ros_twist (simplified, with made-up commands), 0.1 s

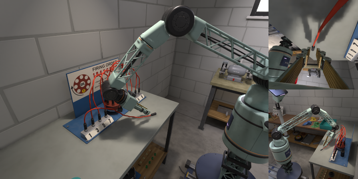R 643 331 68, -32 -68 -66, 90 -43 0, 27. Base. Camera 249 1042 661, 51 -73 -47, -81 -58 2

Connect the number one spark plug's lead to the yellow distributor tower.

twist: {linear: {x: -0.047, y: -0.102, z: -0.037}, angular: {x: 0.00, y: 0.00, z: 0.00}}
gripper: {position: 0.027}
cmd_vel: {linear: {x: 0.000, y: 0.000}, angular: {z: 0.00}}
